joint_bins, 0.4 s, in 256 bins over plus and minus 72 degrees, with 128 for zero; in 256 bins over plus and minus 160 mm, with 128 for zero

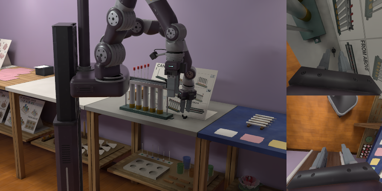R joints 40 22 -14 134 0 38 -15, 300 -389 315, 0 0 -100, 42 91 0, 47. L joints -1 57 24 76 -16 27 -52, 481 209 52, -6 13 -99, 92 39 0, 29. Torso joints 809. Base. Camera 66 -1661 649, 9 96 -26, 100 -9 1

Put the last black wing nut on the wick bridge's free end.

128 128 128 128 128 128 128 127 128 137 128 122 127 126 130 79 128 128 128 128
